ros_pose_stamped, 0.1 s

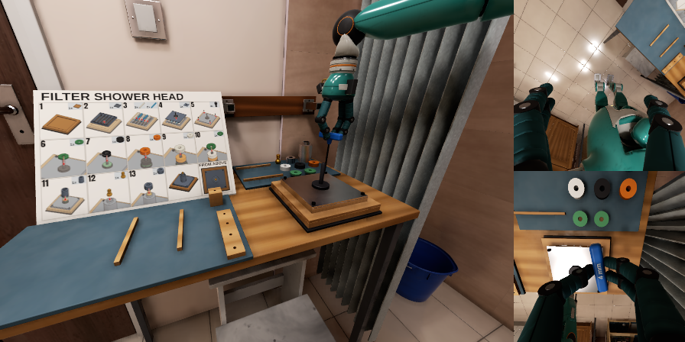R 320 -595 157, 2 1 -100, -48 -88 -2, 10, tips 0 -14 145, 12 13 146, -12 15 146. L 341 184 389, 0 -7 -100, 4 -100 7, 126, tips 0 75 145, 12 -74 147, -12 -74 147. Base. Head -52 22. Camera 165 -73 251, 58 -73 -37, -78 -62 0
right_pose: {position: {x: 0.3196, y: -0.5952, z: 0.1568}, orientation: {x: -0.969, y: 0.249, z: -0.010, w: 0.008}}
right_gripper: {position: 0.0103}
right_thumb: {thumb_x: 0.0000, thumb_y: -0.0135, thumb_z: 0.1450}
right_index: {index_x: 0.0115, index_y: 0.0126, index_z: 0.1461}
right_middle: {middle_x: -0.0115, middle_y: 0.0152, middle_z: 0.1460}
left_pose: {position: {x: 0.3413, y: 0.1840, z: 0.3892}, orientation: {x: 0.999, y: 0.021, z: -0.001, w: 0.036}}
left_gripper: {position: 0.1261}
left_thumb: {thumb_x: 0.0000, thumb_y: 0.0751, thumb_z: 0.1454}
left_index: {index_x: 0.0115, index_y: -0.0740, index_z: 0.1466}
left_middle: {middle_x: -0.0115, middle_y: -0.0740, middle_z: 0.1466}
base: {forward: 0.0000, left: 0.0000, turn_left: 0.000}
head: {pan: -0.900, tilt: 0.383}

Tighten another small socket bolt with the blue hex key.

right_pose: {position: {x: 0.3206, y: -0.5932, z: 0.1568}, orientation: {x: -1.000, y: -0.006, z: -0.011, w: 0.008}}
right_gripper: {position: 0.0000}
right_thumb: {thumb_x: 0.0000, thumb_y: 0.0057, thumb_z: 0.1361}
right_index: {index_x: 0.0115, index_y: -0.0004, index_z: 0.1411}
right_middle: {middle_x: -0.0115, middle_y: -0.0029, middle_z: 0.1387}
left_pose: {position: {x: 0.3416, y: 0.1839, z: 0.3891}, orientation: {x: 0.999, y: 0.021, z: -0.002, w: 0.036}}
base: {forward: 0.0001, left: 0.0000, turn_left: 0.000}
